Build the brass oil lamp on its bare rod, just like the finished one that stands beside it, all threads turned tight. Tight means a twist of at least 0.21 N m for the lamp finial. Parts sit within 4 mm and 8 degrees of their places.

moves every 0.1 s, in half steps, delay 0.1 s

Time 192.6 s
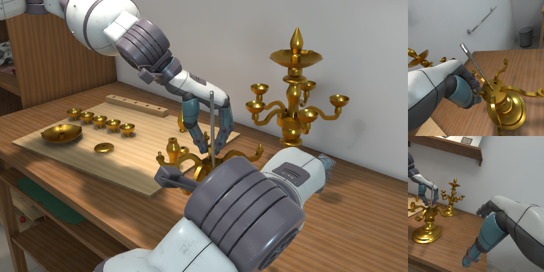C524 R524594389503586551564459565119t521486652i530630654m506630655e427631314 L500612484505600495401504488003t522453653i534430655m509430655e394540568

Lt501496499i500502500m500502499
Lt500501500i500499500m500499500
hold
Lt500501500i500499500m500499500
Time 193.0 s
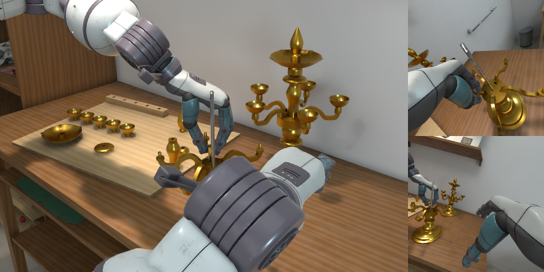C524 R524594389503586551564459565119t521486652i530630654m506630655e427631314 L500612484505600495401504488005t522455653i534429655m509429655e394540568

Li500499500m500499500
Lt500503500i500497500m500497500
Lt500507500i500494500m500494500
Lt500508500i500493500m500493500
hold
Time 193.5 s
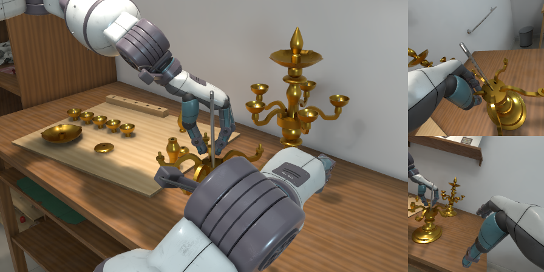C524 R524594389503586551564459565119t521486652i530630654m506630655e427631314 L500613484505600495401504488012t522458654i534426655m509426655e394540568

Lt500502500
hold
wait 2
L500484503
L497468511
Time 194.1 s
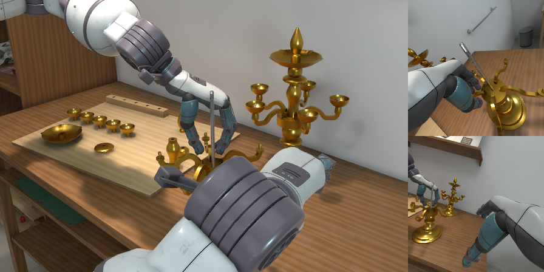C524 R524594389503586551564459565119t521486652i530630654m506630655e427631314 L500613484505600495401504488022t521463654i534421655m509421655e394540568

L487454529t500504500i500496500m500496500e471470519
L469454552500496500500t500508500i500493500m500492500e451470533
L450458581500494500500t500511500i500490500m500490500e424470548
L437468602500492500500t500511500i500489500m500489500e404482559
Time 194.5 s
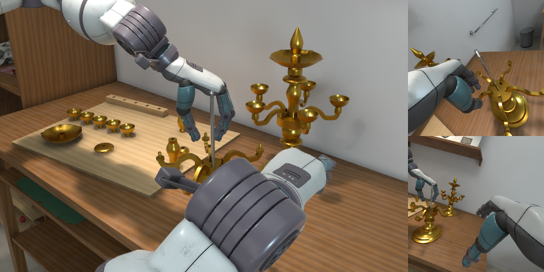C524 R524594389503586551564459565119t521486652i530630654m506630655e427631314 L498605489505600496401504487029t521466654i534417655m509417655e389536571

L430488617501492501500t500511500i500489500m500489500e393494561
L427510620500490503500t500510500i500490500m500490500e391510557
L432516620501490501500e389512551
L434528619501490501500e390518544
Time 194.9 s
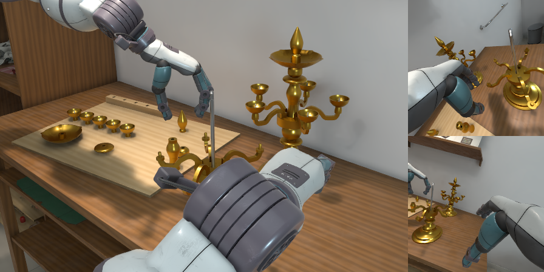C524 R524594389503586551564459565119t521486652i530630654m506630655e426631314 L484602511505600496402504481055t521480654i534404655m509404655e368534583

L435536617501490501500e390522539
L435540617501490501500e396526530
L437544616503492503500e399524525
L437546616501492501500e399524519
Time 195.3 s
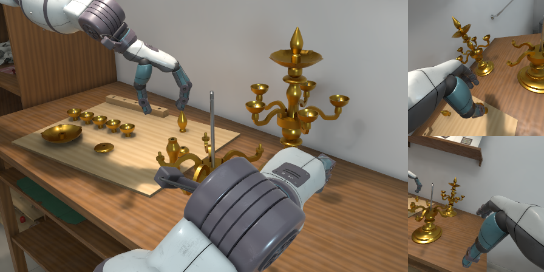C524 R524594389503586551564459565119t521486652i530630654m506630655e426631314 L470608535505600497403504474062t521483654i534401655m509401655e345538591

L439546616501490501500e401524515
L438550617501490501500e406526509
L439548616503490500500e406522506
L438550615503490500500e414522502
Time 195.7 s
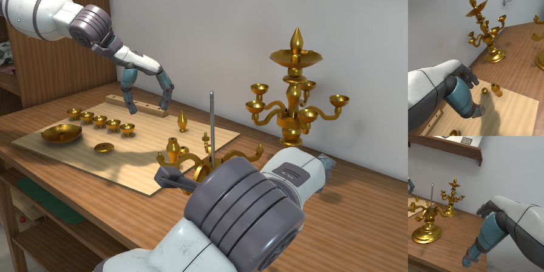C524 R524594389503586551564459565119t521486652i530630654m506630655e426631314 L458617558504600499405504469062t521483654i534401655m509401655e325543594

L438548615501490501500e417520500
L438546615501490501500e422514497
L438548615501490501500
L442550608503492500500
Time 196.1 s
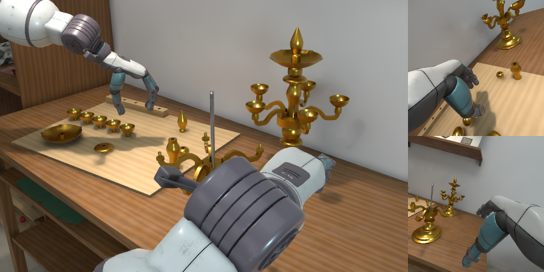C524 R524594389503586551564459565119t521486652i530630654m506630655e427631314 L445627581504600500407503462062t521483654i534401655m509401655e308547594

L454558585503494500500
L469568557
L485562528501498501500
L496548510500498500500e508508500
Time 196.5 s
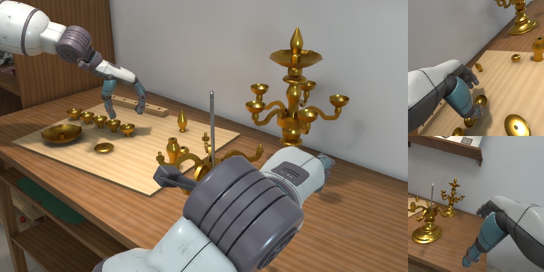C524 R524594389503586551564459565119t521486652i530630654m506630655e427631314 L435639599504600501409504459062t521483654i534401655m509401655e299551593

L500526500e508502500
Le503500500
hold
hold
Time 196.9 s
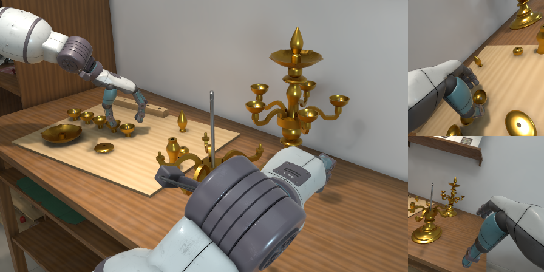C524 R524594389503586551564459565119t521486652i530630654m506630655e426631314 L434646600504600501409503458062t521483654i534401655m509401655e300553593

hold
hold
L503510500t500496500i500502500m500503500
L506518500503498500500i500501500m500501500
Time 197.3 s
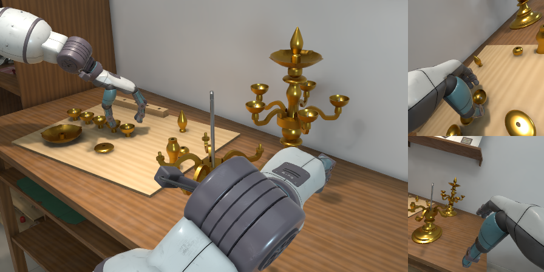C524 R524594389503586551564459565119t521486652i530630654m506630655e426631314 L434645600504600501409504458062t521483654i534401655m509401655e300553593

L504524502t500493499i500503500m500503499
L503522500t500499500i500502500
L500514500t500498500
Lt500502500i500502500m500501500
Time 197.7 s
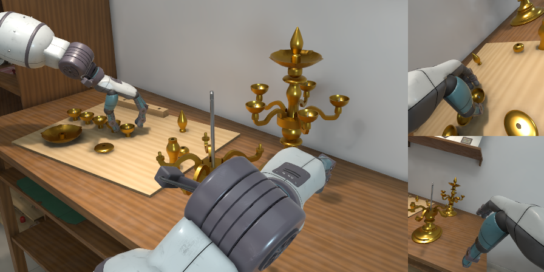C524 R524594389503586551564459565119t521486652i530630654m506630655e426631314 L435650600503600502410504457054t521478653i534404655m509404654e302554593

Lt500501500i500501500
Lt500499500i500502500m500501500
Lt500495500i500505500m500504500
Li500506500m500505500
Lt500496500i500506500m500505500
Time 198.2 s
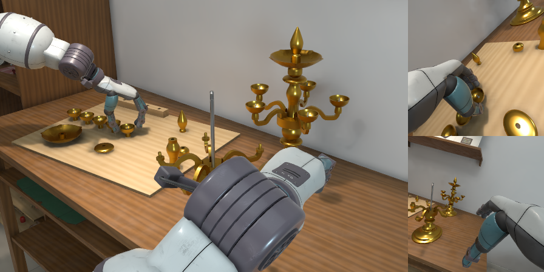C524 R524594389503586551564459565119t521486652i530630654m506630655e426631314 L435650600504600502410504457049t521476653i534407655m509406654e302554593

Lt500496500i500506500m500505500
Lt500501500i500501500m500505500
Lt500498500i500502500m499500500
Lt501493499i499503499m500501499
